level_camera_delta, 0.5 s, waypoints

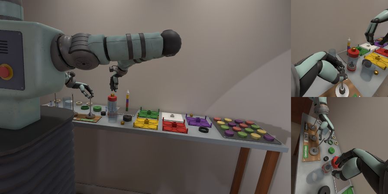R -162 198 913, 0 100 0, -55 0 83, 16, tips 12 25 104, 20 54 105, 5 54 105. L -309 255 939, 65 73 -22, -32 0 -95, 15, tips 13 -24 104, 20 -51 106, 5 -52 105. Base. Camera 1244, 2 24 97, 100 -8 0

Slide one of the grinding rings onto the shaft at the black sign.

R500500500500500500499t500501500i500499500m500501500 L499490501500500500515t500509500i500488499m500489500 B500500500
